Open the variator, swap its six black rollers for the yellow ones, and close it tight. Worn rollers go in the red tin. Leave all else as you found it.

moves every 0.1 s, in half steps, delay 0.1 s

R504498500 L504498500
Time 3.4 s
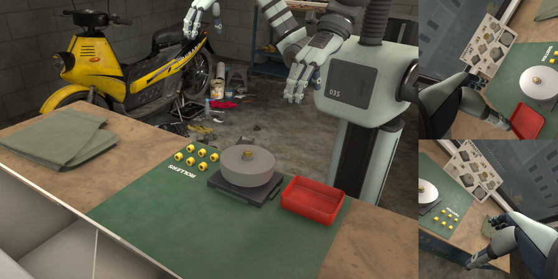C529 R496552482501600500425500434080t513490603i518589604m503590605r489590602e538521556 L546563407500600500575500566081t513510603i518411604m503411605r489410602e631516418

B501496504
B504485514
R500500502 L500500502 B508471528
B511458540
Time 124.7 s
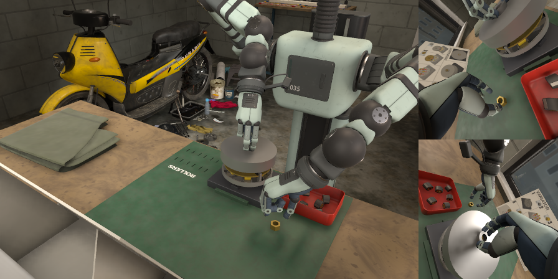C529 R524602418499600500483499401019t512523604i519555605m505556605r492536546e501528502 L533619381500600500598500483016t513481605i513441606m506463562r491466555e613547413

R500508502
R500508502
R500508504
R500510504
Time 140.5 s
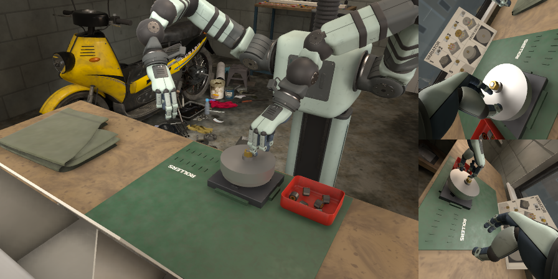C529 R472593444500600501535501406045t512510604i520568605m505568605r492534555e479537534 L529605419499600501580500560016t513482605i513444605m505464563r492466556e610524432

L479498513i500496500
L476498505
L478498495
L488498493
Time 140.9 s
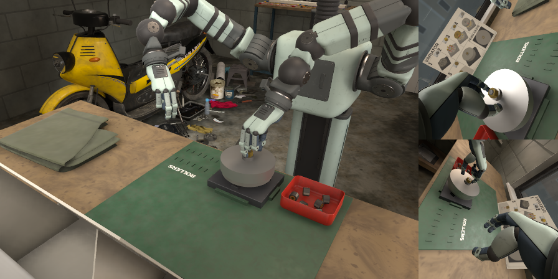C529 R472593444500600501535501406045t512510604i520568605m505568605r492534555e479537535 L524605419499600500580500560019t513482605i512437605m505464563r492466556e606524433

Li500501500
Li500502500
hold
L504498502500506500500i500501500
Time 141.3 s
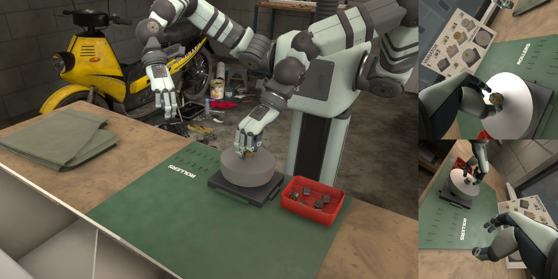C529 R471593445500600501534501406045t512510604i520568605m505568605r492534555e479537535 L522605419499600500580500560019t513482605i512438605m505464563r492466556e605525433

L504500500498534500500
L504500500498562500500t500498500i500501500
L506500498500550500500t500495500i500505500
Lt499494500i500508500
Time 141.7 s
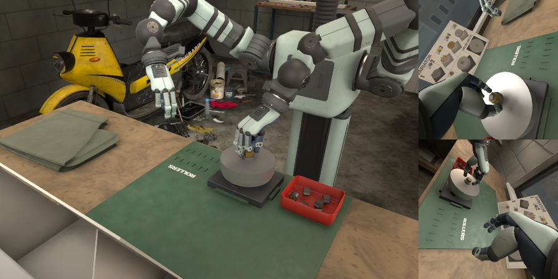C529 R471593445500600500534501406045t512510604i520568605m505568605r492534555e479537535 L522605419500600500591500541018t513482605i513439605m505464563r492466556e609526429

Lt500495500i500506500
Lt500496500i500505500
Lt500496500i500501500
Lt500496500
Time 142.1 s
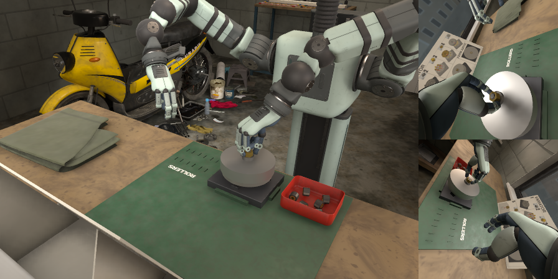C529 R471593445500600501534501406045t512510604i520568605m505568605r492534555e479537535 L522605418500600500595500532009t513476605i513445606m505464563r492466556e610527428

Lt501488496i502514495m500500499r500500499
Lt503475489i505527488m500500497r500500497
Lt505466481i508536479
Lt504467482m500500497
Lt504466482m500500497r500500498
